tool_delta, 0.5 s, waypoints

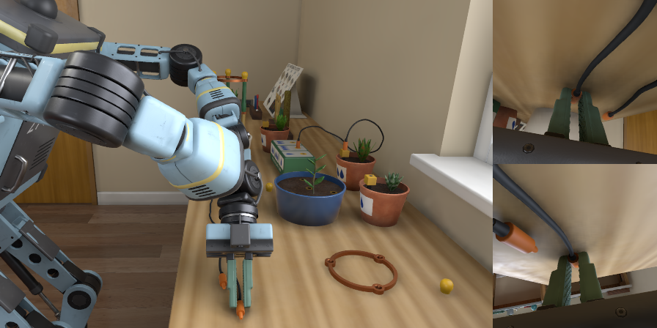R 3 402 515, 5 71 -71, 100 0 7, 11. L -40 402 1103, -6 71 70, -100 0 -8, 11. Base. Camera 418, 1 32 95, 100 -3 0

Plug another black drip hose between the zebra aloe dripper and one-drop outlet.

R491499491500501500489 L491503490499500500489 B500500500
